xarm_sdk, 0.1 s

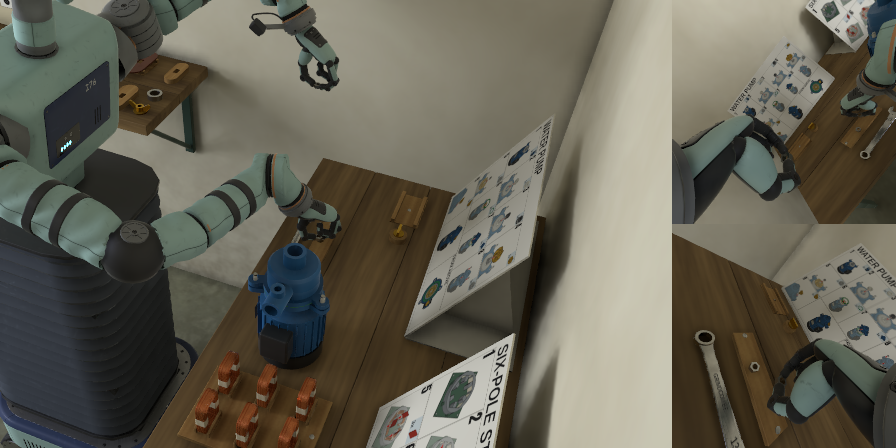R 553 70 40, 0 0 -100, 86 50 0, 3, tips 15 27 90, 16 49 92, 6 37 54. L 475 237 266, 0 1 -100, -99 14 0, 4, tips 14 -27 90, 16 -48 91, 5 -38 54. Base. Camera 831 -840 938, -20 72 -67, 94 33 8
right.set_servo_cartesian([553.2, 70.4, 39.8, 179.9, 0.0, 120.2])
right.set_gripper_position(35)
right.move_thumb(14.6, 27.0, 90.5)
right.move_index(15.8, 48.6, 91.7)
right.move_middle(5.7, 37.3, 54.2)
left.set_servo_cartesian([475.4, 237.3, 265.6, -179.9, 0.5, -98.0])
left.set_gripper_position(40)
left.move_thumb(14.5, -26.6, 89.9)
left.move_index(15.7, -48.4, 91.2)
left.move_middle(5.3, -37.5, 54.1)
base.move(0.0, 0.0, 0.0)

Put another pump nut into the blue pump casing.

right.set_servo_cartesian([552.5, 70.7, 87.1, 180.1, 0.1, 120.4])
right.set_gripper_position(0)
right.move_thumb(14.9, 30.8, 89.2)
right.move_index(16.3, 45.1, 90.0)
right.move_middle(5.7, 37.3, 54.1)
left.set_servo_cartesian([475.4, 237.5, 265.6, -179.9, 0.5, -98.0])
left.set_gripper_position(4)
left.move_thumb(14.6, -29.4, 88.9)
left.move_index(16.3, -44.6, 89.2)
left.move_middle(5.2, -37.0, 54.8)
base.move(-0.1, 0.0, 0.0)
